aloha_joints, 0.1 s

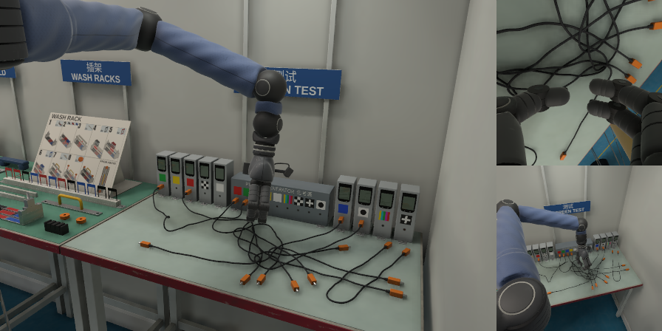R joints 93 16 108 111 70 10 -29, 332 -727 93, -21 14 -97, -97 10 22, 22, tips 0 -23 159, 15 21 160, -15 22 160. Torso joints 765. Base. Camera -601 -589 543, 95 -12 -30, -12 -99 2
[1.631, 0.275, 1.893, 1.945, 1.222, 0.177, -0.510, 0.15, 0.000, -0.023, 0.159, 0.015, 0.021, 0.160, -0.015, 0.022, 0.160, 0.765, 0.000, 0.000, 0.000]

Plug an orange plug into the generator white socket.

[1.573, 0.229, 1.867, 2.029, 1.204, 0.102, -0.879, 0.15, 0.000, -0.023, 0.159, 0.015, 0.022, 0.160, -0.015, 0.022, 0.160, 0.763, 0.000, 0.000, 0.000]
